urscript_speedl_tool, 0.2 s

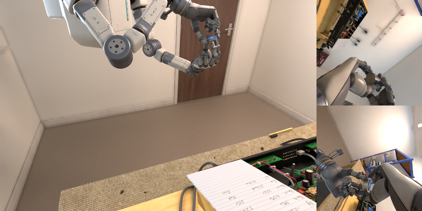R 196 132 712, 45 82 -36, 84 -24 49, 30, tips 15 16 124, 15 77 125, 6 44 74, -10 40 66, -21 39 59. L 198 146 713, -11 -95 -29, -30 -25 92, 32, tips 13 -23 124, 23 -69 125, 7 -70 126, -10 -43 56, -22 -42 50. Camera 533, -1 51 86, 100 1 0

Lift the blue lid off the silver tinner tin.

speedl(in_tool([0.009, 0.002, 0.001, 0.00, 0.00, 0.00]), a=5) # right
rq_move(195) # right
set_thumb([0.001, 0.026, 0.000]) # right
set_index([0.000, -0.025, 0.000]) # right
set_middle([0.000, 0.000, 0.000]) # right
set_ring([0.000, 0.000, 0.000]) # right
set_little([0.000, 0.000, 0.000]) # right
speedl(in_tool([0.000, 0.000, 0.000, 0.00, 0.00, 0.00]), a=5) # left
rq_move(212) # left
set_thumb([0.000, 0.000, 0.000]) # left
set_index([0.000, 0.000, 0.000]) # left
set_middle([0.000, 0.000, 0.000]) # left
set_ring([0.000, 0.000, 0.000]) # left
set_little([0.000, 0.000, 0.000]) # left
